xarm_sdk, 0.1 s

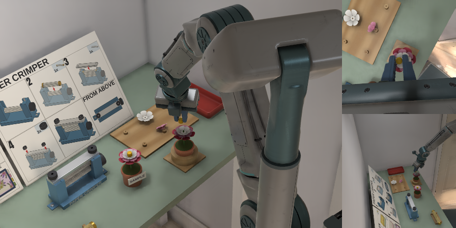R 559 -122 154, 23 -25 -94, -74 -67 -1, 13. Camera -467 574 1158, 66 -42 -62, -57 -82 -4
arm.set_servo_cartesian([558.5, -121.8, 154.1, -179.7, -20.0, -48.1])
arm.set_gripper_position(98)

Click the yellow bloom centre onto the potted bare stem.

arm.set_servo_cartesian([550.2, -123.5, 142.0, -180.2, -20.3, -48.4])
arm.set_gripper_position(65)
